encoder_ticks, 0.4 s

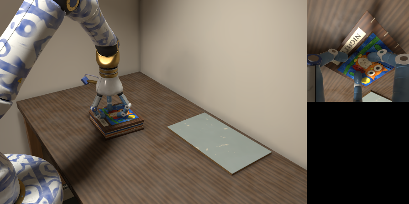R joints -8 38 27 99 -21 49 38, 482 226 49, -1 0 -100, 99 11 -1, 46, tips 0 -31 133, 27 15 133, -27 16 133. Torso joints 533. Base. Camera 67 -632 596, 50 73 -46, 83 -56 1
1958,2478,2357,3174,1805,2606,2481,46,0,-31,133,27,15,133,-27,16,133,533,0,0,2048

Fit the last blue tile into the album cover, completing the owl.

1974,2467,2380,3168,1801,2629,2484,46,0,-31,133,27,15,133,-28,16,133,533,0,0,2048
